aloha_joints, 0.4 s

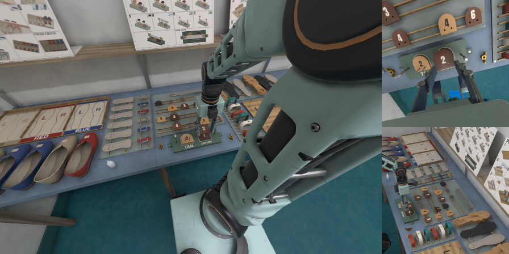R joints -28 -2 -35 131 -2 51 -6, 343 -44 81, 0 0 -100, 0 -100 0, 56. Torso joints 206. Base. Camera -6 116 552, 62 -16 -77, -25 -97 0
[-0.486, -0.041, -0.614, 2.288, -0.028, 0.885, -0.112, 0.41, 0.206, 0.000, 0.000, 0.000]

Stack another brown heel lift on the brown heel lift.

[-0.479, -0.041, -0.618, 2.305, -0.035, 0.872, -0.117, 0.33, 0.206, 0.000, 0.000, 0.000]
